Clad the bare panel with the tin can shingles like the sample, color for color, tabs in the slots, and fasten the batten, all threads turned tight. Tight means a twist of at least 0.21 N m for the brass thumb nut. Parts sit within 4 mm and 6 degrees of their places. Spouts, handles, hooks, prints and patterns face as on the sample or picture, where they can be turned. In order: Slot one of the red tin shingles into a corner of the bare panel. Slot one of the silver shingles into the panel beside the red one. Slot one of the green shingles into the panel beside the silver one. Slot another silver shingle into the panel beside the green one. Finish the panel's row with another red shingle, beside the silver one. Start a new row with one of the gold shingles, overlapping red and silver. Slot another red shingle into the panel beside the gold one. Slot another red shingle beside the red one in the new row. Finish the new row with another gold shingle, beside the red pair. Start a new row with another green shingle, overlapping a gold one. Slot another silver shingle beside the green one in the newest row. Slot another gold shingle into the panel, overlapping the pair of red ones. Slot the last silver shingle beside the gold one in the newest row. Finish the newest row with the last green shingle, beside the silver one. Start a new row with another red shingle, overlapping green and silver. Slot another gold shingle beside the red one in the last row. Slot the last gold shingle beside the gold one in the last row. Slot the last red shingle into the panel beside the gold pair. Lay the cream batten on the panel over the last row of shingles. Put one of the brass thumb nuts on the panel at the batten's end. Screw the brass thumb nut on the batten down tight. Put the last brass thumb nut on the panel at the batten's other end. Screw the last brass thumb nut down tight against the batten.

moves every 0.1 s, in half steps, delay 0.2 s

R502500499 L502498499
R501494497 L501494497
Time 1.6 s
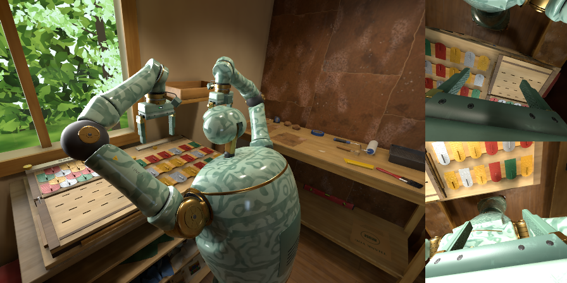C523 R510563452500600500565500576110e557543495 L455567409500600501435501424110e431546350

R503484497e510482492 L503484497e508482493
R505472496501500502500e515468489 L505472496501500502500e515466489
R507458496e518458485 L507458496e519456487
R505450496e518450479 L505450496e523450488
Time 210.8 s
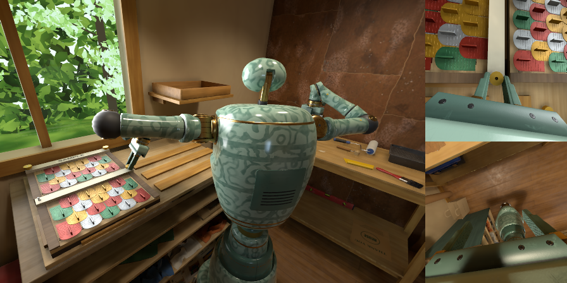C523 R645585519499600500565500424110e686560467 L407622445459586471441499580028e420552394

hold
L502504499
hold
L500504500
L500504500499502498500
L501504502
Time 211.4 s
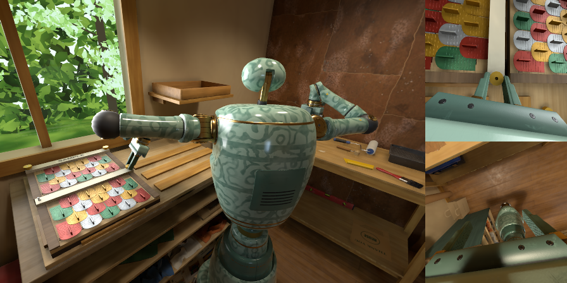C523 R645585519499600500565500424110e686560467 L407622445459586470440499580028e420552394

L499504503
L498504505
L496504506
L494504508
L495504510
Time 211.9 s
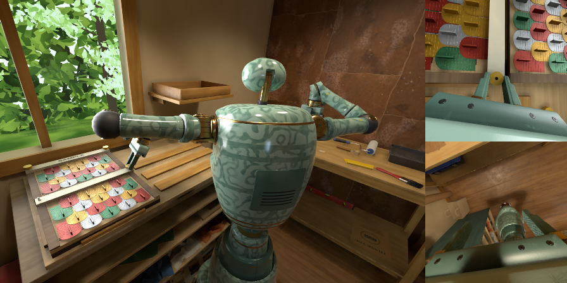C523 R645585519499600500565501424110e686560467 L407622445459586470440499580028e420552394

L494504513
hold
L496504508503500501500
L497504503504498501500
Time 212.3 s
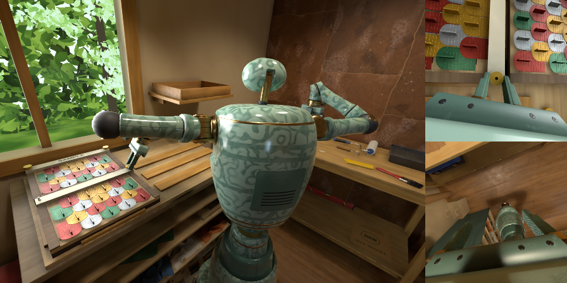C523 R645585519499600500565501424110e686560467 L406622445459586469440500580028e419552395

L498504501504496499500
L499504498
L501504496502498499500
L501504496
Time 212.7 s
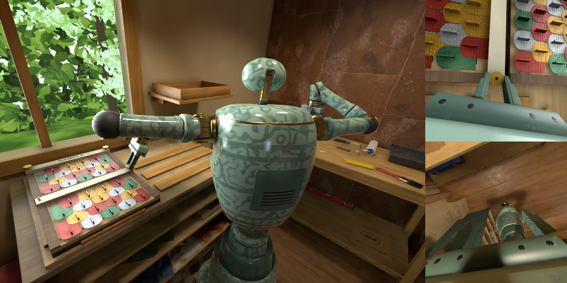C523 R645585519499600500565501424110e686560467 L406622445460586469438500579028e420552394

L501504496500498500500
hold
L501504496500500500500
L501504497
L501504497
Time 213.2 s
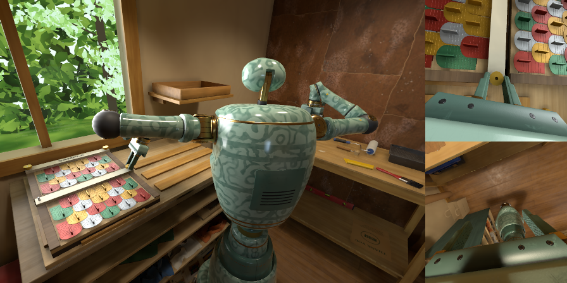C523 R645585519499600500565500424110e686560467 L406622445460586469438499578028e420552394

L502504499
L504504501
hold
L507504502
L508504506
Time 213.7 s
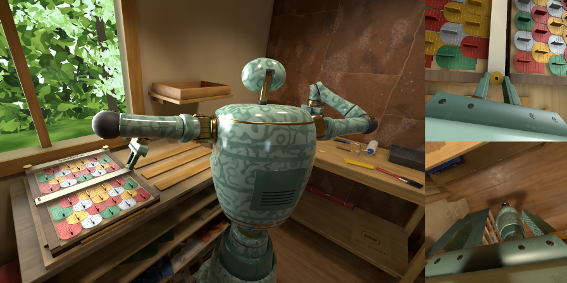C523 R645585519499600500565500424110e686560467 L406622445459586469438499578028e420552395

L510504505
hold
L505504502501502497500
L502502499
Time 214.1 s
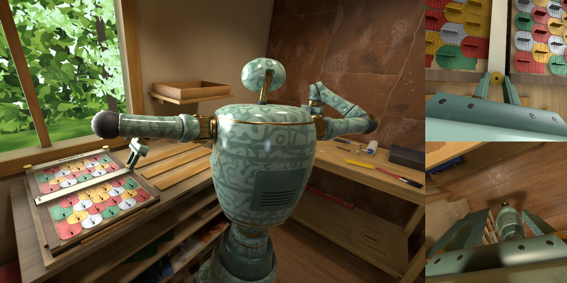C523 R645585519499600500565500424110e686560467 L407622446459586469438499578028e419552395

L499502498
L497504497
L495504498
hold
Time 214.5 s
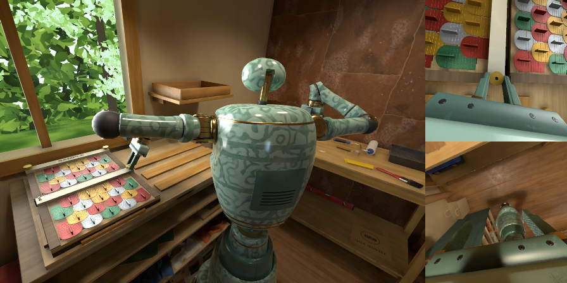C523 R645585519499600500565500424110e686560467 L407622446459586470438499579028e420552395

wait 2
L497504499
L499506496
hold
L501504497
L502504495
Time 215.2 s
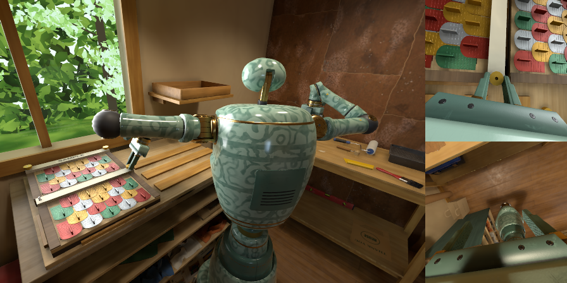C523 R645585519499600500565500424110e686560467 L407622446459586470439499579028e420552394

L506506494
hold
L509504490
hold
L508504491499500496500
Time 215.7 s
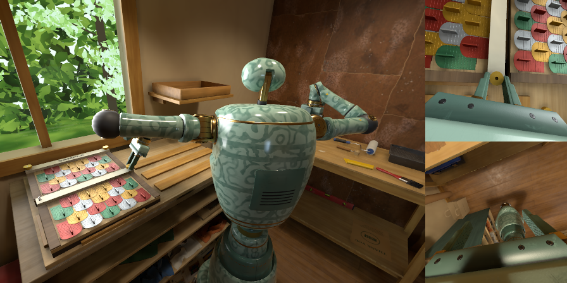C523 R645585519499600500565500424110e686560467 L407622446459586470439498579028e420552394

L502504495499502496500
L501504497
L497504499499502498500
L496504501499504498500
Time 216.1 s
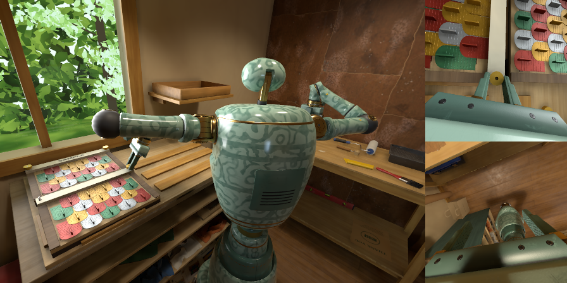C523 R645585519499600500565500424110e686560467 L407622445459586471440498580028e420551394

hold
L496506501
hold
L498504501
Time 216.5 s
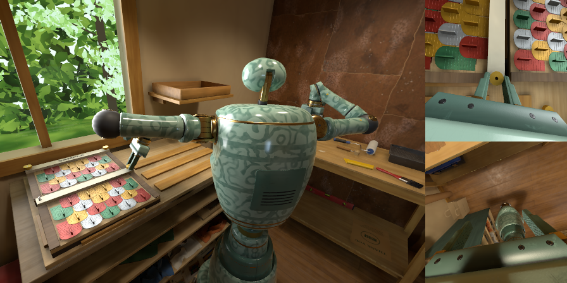C523 R645585519499600500565501424110e686560467 L407622445459586471441499581028e420551394

L497504499
hold
L497506497
L498504494
L497504492
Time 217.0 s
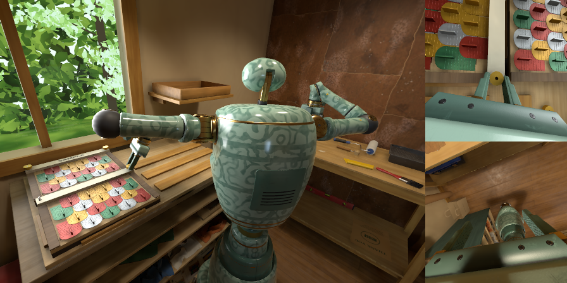C523 R645585519499600500565501424110e686560467 L407622445458586471441498581028e420551394

L497506491499498498500
L496506489
L495504487
L494506483
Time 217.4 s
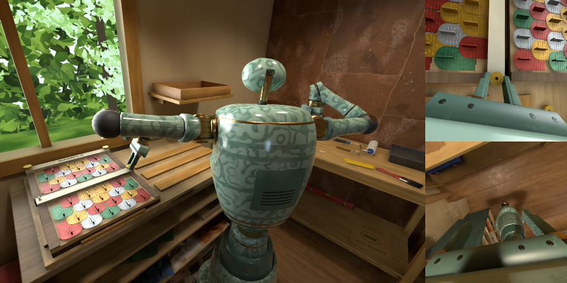C523 R645585519499600500565500424110e686560467 L407622445459587472442498581028e420551393

L495506485
L499506492498500501500
L499506496
L499506498497502499500
